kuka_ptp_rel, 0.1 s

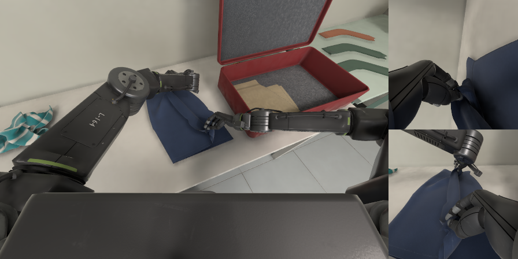R joints 80 57 -117 121 34 -8 95, 406 -58 824, -27 68 -68, 93 37 0, 0, tips 12 40 101, 19 48 105, 5 49 106, -10 38 101, -23 42 92. L joints 82 -3 -126 45 43 -76 71, 686 138 806, 8 69 -72, -96 -13 -23, 0, tips 15 -34 105, 18 -47 107, 4 -45 106, -10 -39 103, -24 -40 92. Torso joints 660. Base. Head 0 60. Camera 121 -1 1313, 50 0 -87, 0 -100 0

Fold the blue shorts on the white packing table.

R: PTP_REL {A1 -0.18, A2 0.06, A3 0.26, A4 0.12, A5 -0.14, A6 -0.37, A7 0.02}
L: PTP_REL {A1 -0.10, A2 0.07, A3 0.31, A4 0.00, A5 -0.29, A6 -0.09, A7 -0.10}
